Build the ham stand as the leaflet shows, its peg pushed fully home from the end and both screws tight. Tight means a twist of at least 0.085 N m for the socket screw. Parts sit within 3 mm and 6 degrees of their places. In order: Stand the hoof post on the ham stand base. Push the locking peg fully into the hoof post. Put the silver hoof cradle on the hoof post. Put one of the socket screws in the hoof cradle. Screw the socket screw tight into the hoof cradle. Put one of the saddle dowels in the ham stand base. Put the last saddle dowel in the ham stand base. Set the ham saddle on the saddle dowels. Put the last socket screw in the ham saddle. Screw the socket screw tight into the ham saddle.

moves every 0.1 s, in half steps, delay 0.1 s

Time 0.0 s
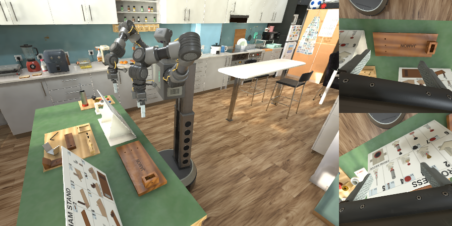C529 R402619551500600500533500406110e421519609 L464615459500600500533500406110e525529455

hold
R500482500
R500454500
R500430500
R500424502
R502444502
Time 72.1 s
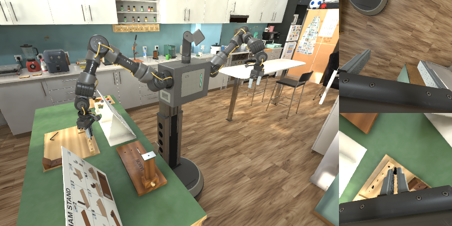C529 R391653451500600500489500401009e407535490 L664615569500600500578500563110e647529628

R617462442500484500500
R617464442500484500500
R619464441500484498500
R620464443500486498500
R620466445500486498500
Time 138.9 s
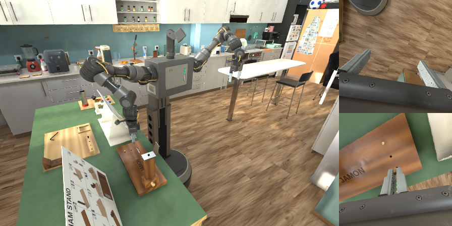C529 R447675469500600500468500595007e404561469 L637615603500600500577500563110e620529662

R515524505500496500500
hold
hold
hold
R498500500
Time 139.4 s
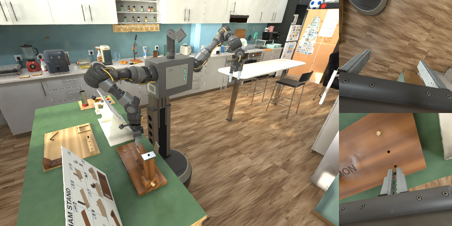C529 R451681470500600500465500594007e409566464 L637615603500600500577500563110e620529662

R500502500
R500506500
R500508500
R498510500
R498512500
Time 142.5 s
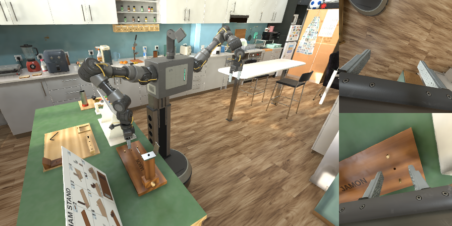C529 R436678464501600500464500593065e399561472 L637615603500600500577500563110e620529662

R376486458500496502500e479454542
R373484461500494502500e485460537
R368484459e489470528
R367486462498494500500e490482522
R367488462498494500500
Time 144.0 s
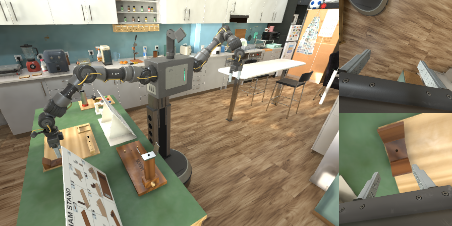C529 R342674438500600500450500587074e385569483 L637615603500600500577500563110e620529662

R464520494
R485508497
hold
hold
hold
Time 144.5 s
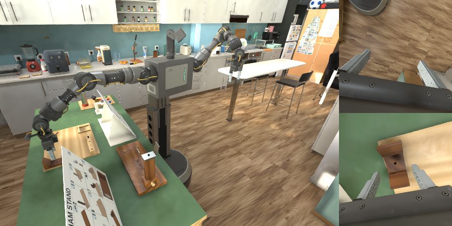C529 R336677438500600500449500586074e384579482 L637615603500600500577500563110e620529662

hold
R500520500
R500540500
R500554500
R498554498
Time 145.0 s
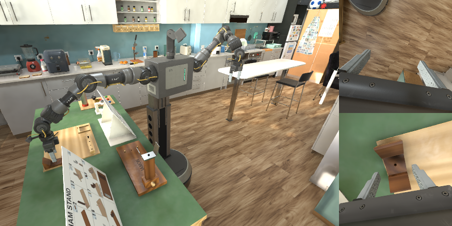C529 R336682438500600500449500586074e384583482 L637615603500600500577500563110e620529662

R500542500
R500528500
R500516498
R500516500
R500514500
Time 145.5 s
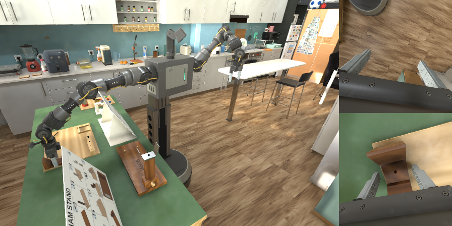C529 R336690437500600500449500586074e384593481 L637615603500600500577500563110e620529662

R498510500
hold
R500500500
R502498500502500500460
R500498500502500500460e503496495 Le500500500
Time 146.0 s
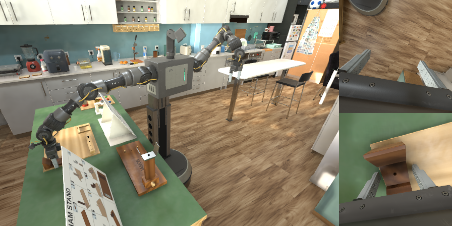C529 R336692438500600499449500586074e384595482 L637615603500600500577500563110e620529662

R500500500500500500460
R500502502500500500460
R500506502500500498490
R500506502500500498490
R500506500500500500490
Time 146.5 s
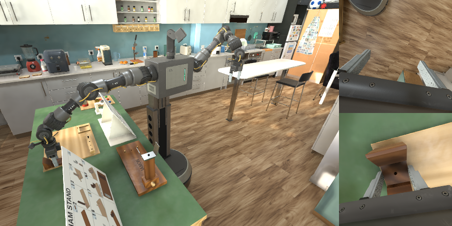C529 R336691437500600500449500586056e384594481 L637615604500600500577500563110e620529662

hold
hold
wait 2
R502498500
R502488500e498484502 Le500500500
R502480500e496474503
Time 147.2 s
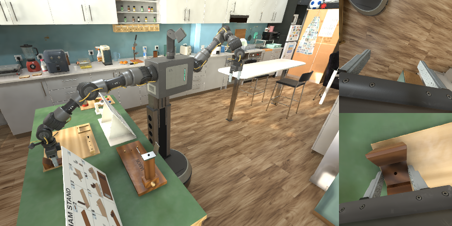C529 R336691437499600500449500586056e384594481 L637615603500600500577500563110e620529662

R498472500e498468498
R498472502
R501474504
R526470507500500498500
R556462518
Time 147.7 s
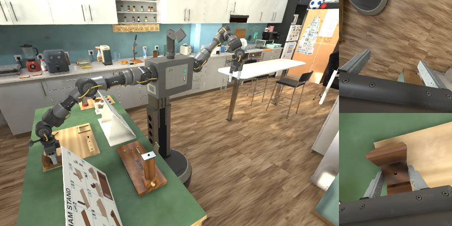C529 R336686437499600500449500586056e384588481 L637615603500600500577500563110e620529662

R588454524
R608450523
R619448515
R621452508
R622458502
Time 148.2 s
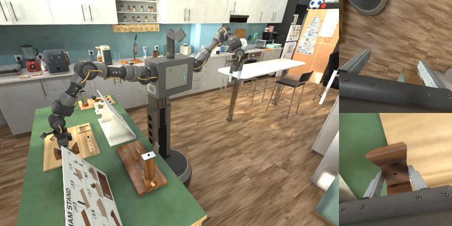C529 R357675442499600499449500586056e389562481 L637615603500600500577500563110e620529662

R622462502
R623470506
R627476513
R628488521
R627498525
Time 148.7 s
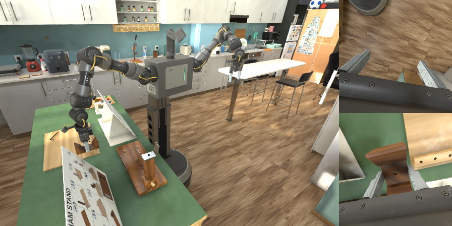C529 R388667443500600500449500586056e398546482 L637615603500600500577500563110e620529662

R622510532
R617520537
R614530544
R611536550
R606540554e524540457
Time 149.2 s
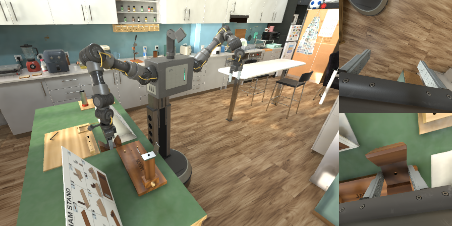C529 R418670452500600500449500586056e403545478 L637615603500600500577500563110e620529662

R598544555e532548451
R578540547
R557530534
R532516520
hold
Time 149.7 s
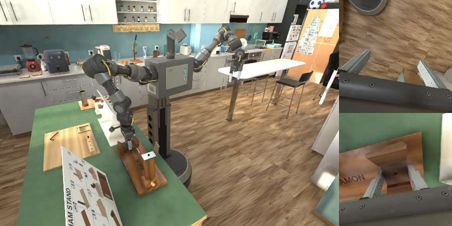C529 R440680463499600500449500586056e409556467 L637615603500600500577500563110e620529662

hold
R500498500
hold
hold
R502504500
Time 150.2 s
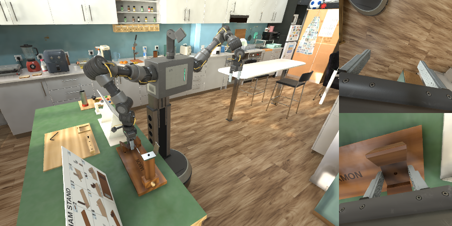C529 R442681464500600500449500586056e410557467 L637615603500600500577500563110e620529662

R502508500
R500510500
R500510500
R500512500
R500512500
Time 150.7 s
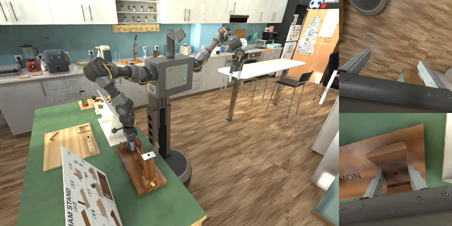C529 R442683464500600500449500586056e410559466 L637615603500600500577500563110e620529662

R500512500
R500510500
R500510500
R500512500
R500512500
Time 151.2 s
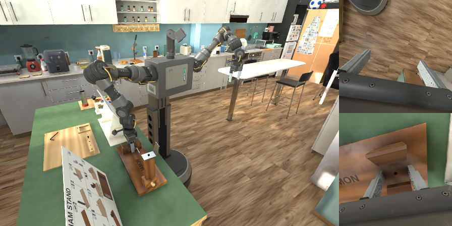C529 R442686464500600500449500586056e410562465 L637615603500600500577500563110e620529662

R500512500
hold
R500500500
hold
hold
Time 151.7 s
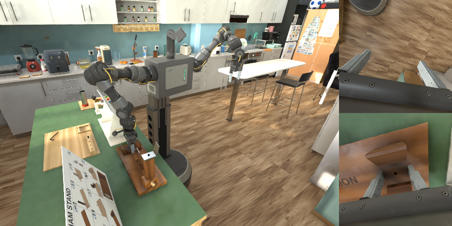C529 R442687464500600500449500586056e411564464 L637615603500600500577500563110e620529662

hold
hold
hold
R500500500500500500513
hold
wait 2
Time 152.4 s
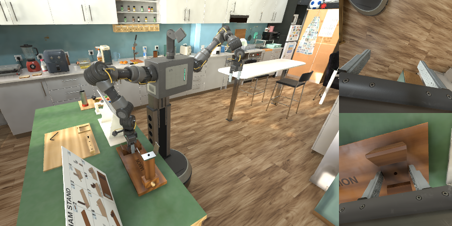C529 R442687464500600500449500586067e411564464 L637615603500600500577500563110e620529662

R500496500
R500478500
R500454500
R500432502
R496420501500500500460
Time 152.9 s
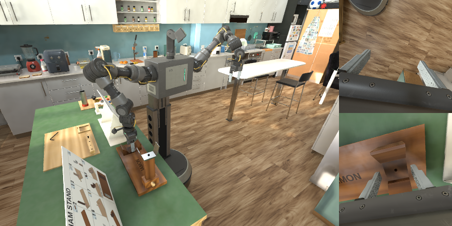C529 R442681464500600500449500586069e410560466 L637615603500600500577500563110e620529662

R476426490500500500460
R447438479500502500460e475436553
R409464470500504500469e464456556
R380486467500504500500e455476553
R366502480500504500500e454490547
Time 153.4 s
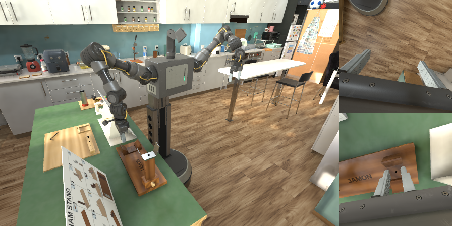C529 R429667460500600499450501587022e404544478 L637615603500600500577500563110e620529662

R362506499500506502500
R366508523500508502500
R370508543500508500500
R375512562500508500500
R380516575500510502500
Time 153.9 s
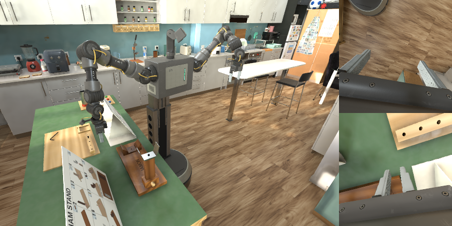C529 R396668464501600500455501589022e394541489 L637615603500600500577500563110e620529662

R389520584500510502500
R397522590500510500500
R408526586500508500500
R423526577500508502500
R438526558500506502500
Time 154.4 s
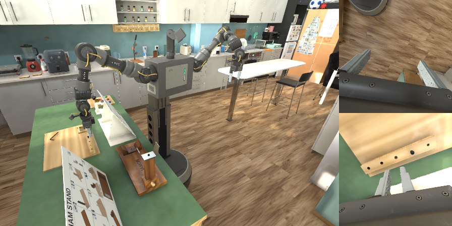C529 R370674485501600500462501593022e385543499 L637615603500600500577500563110e620529662

R451526542500506502500
R470518522
hold
R500500500500500500500
hold
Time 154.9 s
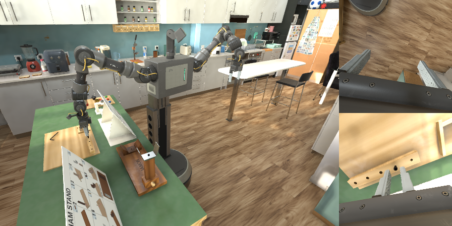C529 R361678492500600500465500594022e381549501 L637615603500600500577500563110e620529662

hold
R500512500
R500522500
R500528500
R500524500
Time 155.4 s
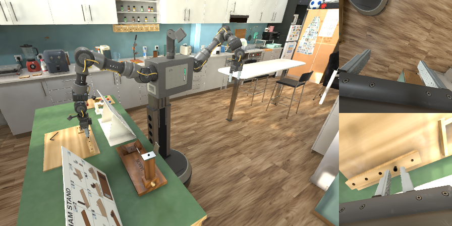C529 R362681492500600500465500594022e380550500 L637615603500600500577500563110e620529662

R500514500
hold
R500500502
R500500502500500500478
R500500500
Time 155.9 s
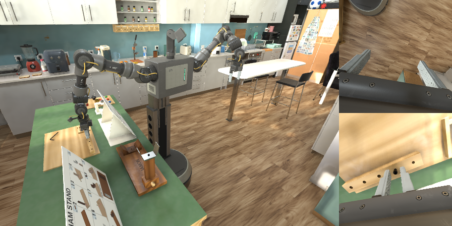C529 R362684492500600500465500594022e380553499 L637615603500600500577500563110e620529662

hold
hold
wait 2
R500476500
R504452497500498500500
R519442484500480500500
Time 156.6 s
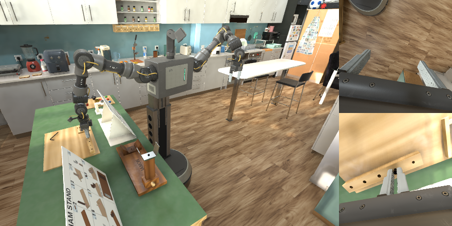C529 R362682492500600500465500594009e380552499 L637615603500600500577500563110e620529662

R540446466500460500500
R566450449500444500500
R584450440500436500500
R598454439500434500500
R605456442500436500500e560456471
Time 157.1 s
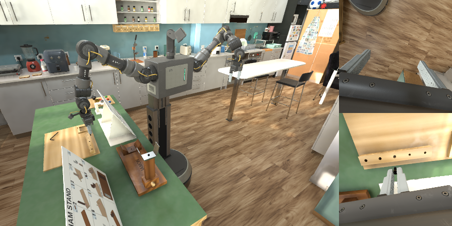C529 R373669483500600499435500576009e389539498 L637615603500600500577500563110e620529662

R608460447502438500500
R612466449502438498500
R617478452500438498500
R618488458500440498500
R612500467500446500500e551500456
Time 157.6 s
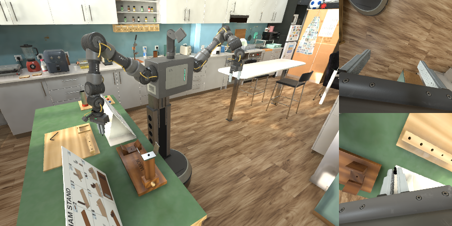C529 R401660469500600500405500531009e403530491 L637615603500600500577500563110e620529662

R603512475500452500500e546510453
R598528482500454498500e541526446
R597542488500456498500e538540440
R593560499500460498500e538558430
R587570506500464498500e540570430
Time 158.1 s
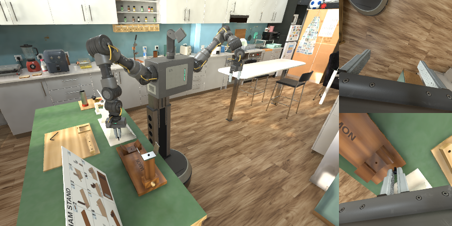C529 R427664463500600500401500487009e415535478 L637615603500600500577500563110e620529662

R567564508500472498500
R544548508500480498500
R521524506
hold
R500500500
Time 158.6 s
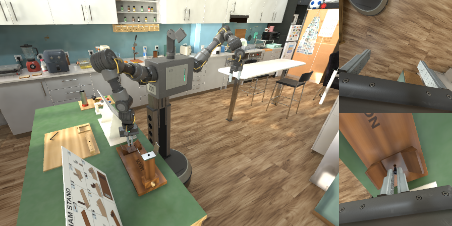C529 R442678465500600500406500466009e422548465 L637615603500600500577500563110e620529662

hold
hold
hold
R500500500
R500502500
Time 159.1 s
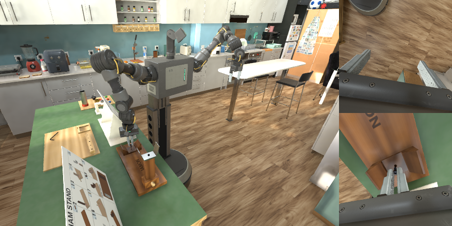C529 R442678464501600500406501466009e422548465 L637615603500600500577500563110e620529662

R498506500
R498510498
R500512498
R500512500
R500512502
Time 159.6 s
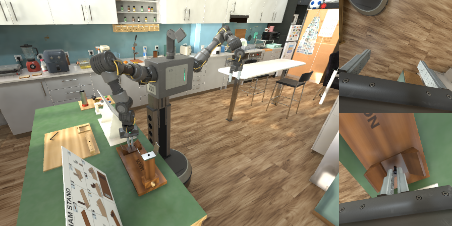C529 R442680464501600500406501466009e422550464 L637615603500600500577500563110e620529662

R500512502
R500512500
R500512500
R500512500
R500512500
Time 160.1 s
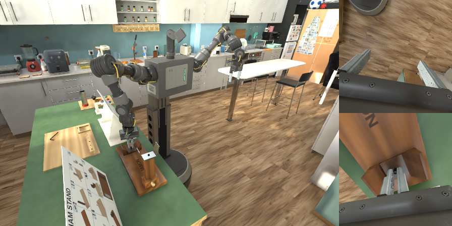C529 R442683464501600500406501466009e421553463 L637615603500600500577500563110e620529662

R500510500
R500508500
R500506500
R500500500
hold
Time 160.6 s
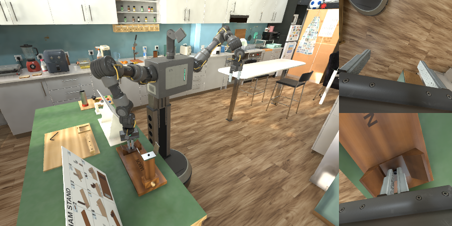C529 R442684465500600500406500466009e421555462 L637615604500600500577500563110e620529662

hold
hold
hold
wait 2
R500500500500508500500
R500500500500546500500
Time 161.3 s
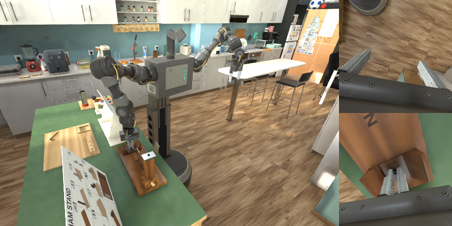C529 R442684464501600500406501466009e421555462 L637615603500600500577500563110e620529662

R500500500500590500500
R500500500500616500500e498502500
R500500500500620500500
R500500500502622502500
R500500500502620500500e494504501
